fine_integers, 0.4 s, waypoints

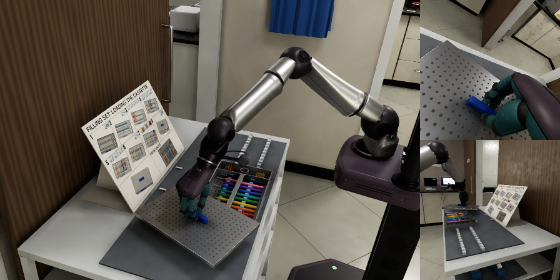R 449 535 943, -1 -3 -100, 24 97 -3, 8, tips 15 36 124, 24 59 125, 7 59 126, -10 40 59, -21 40 54. Base. Camera 58 1297 1646, 38 -79 -48, -89 -45 5
44904,53524,94335,-3790,-31125,440,824,1503,3559,12398,2428,5885,12495,653,5881,12568,-990,3992,5939,-2121,3951,5421,0,0,0

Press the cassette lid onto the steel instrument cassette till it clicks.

44978,53865,94860,-3821,-31164,9,0,1800,6233,11228,2178,4647,12024,534,4448,11853,-989,4126,5682,-2151,4135,5111,-1,12,1
